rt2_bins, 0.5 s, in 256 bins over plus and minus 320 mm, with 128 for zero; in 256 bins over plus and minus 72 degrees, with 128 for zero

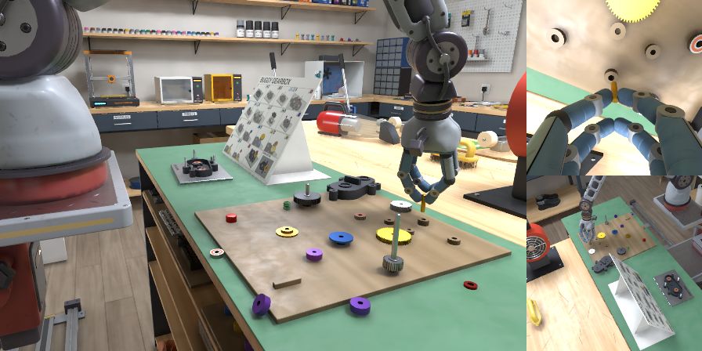R 845 -70 69, 22 13 -97, -50 87 0, 2, tips 18 -8 147, 18 10 148, -18 5 146, -18 -6 146. Base. Camera 288 -566 289, 39 88 -27, 91 -41 0

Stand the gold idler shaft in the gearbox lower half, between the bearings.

0 106 169 138 129 129 136 255 128 128 128 128 128 128 128 128 128 128 128 128 128 128 128
